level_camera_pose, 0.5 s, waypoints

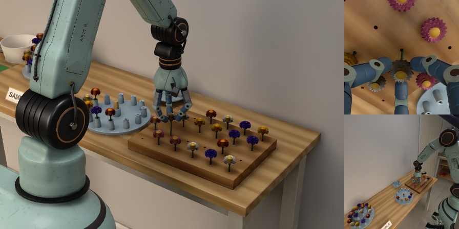R -9 769 1394, 0 100 0, -93 0 37, 27, tips 0 -22 147, 18 10 147, -19 11 146. Base. Camera 1713, 0 48 88, 100 1 0
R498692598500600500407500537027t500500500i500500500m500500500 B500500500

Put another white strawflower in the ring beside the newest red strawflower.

R484676606501600500403501524012t500504499i493497497m505497498
